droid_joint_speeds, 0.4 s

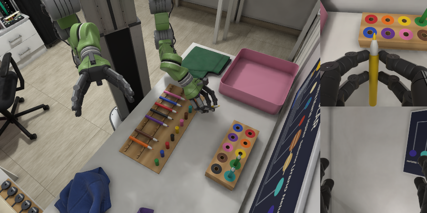R joints -9 -31 58 121 140 84 68, 535 -192 1184, 97 -11 -21, 9 99 -10, 126, tips 18 -74 147, 18 74 147, -18 74 147, -18 -74 147. L joints -19 -23 37 100 113 100 -75, 519 197 888, 61 40 -68, 54 -84 -1, 9, tips 18 13 147, 18 -12 147, -18 -12 146, -18 13 146. Torso joints 688. Base. Camera 942 -183 1634, -57 21 -80, 43 90 -7

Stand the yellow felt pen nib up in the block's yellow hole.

[0.00, 0.00, 0.00, 0.00, 0.00, 0.00, 0.00, 0.00, 0.000, 0.000, 0.000, 0.000, 0.000, 0.000, 0.000, 0.000, 0.000, 0.000, 0.000, 0.000, 0.02, 0.57, -0.44, -0.54, -0.41, -1.01, 0.94, 1.00, 0.000, 0.000, 0.000, 0.000, 0.000, 0.000, 0.000, 0.000, 0.000, 0.000, 0.000, 0.000, 0.000, 0.000, 0.000, 0.000]
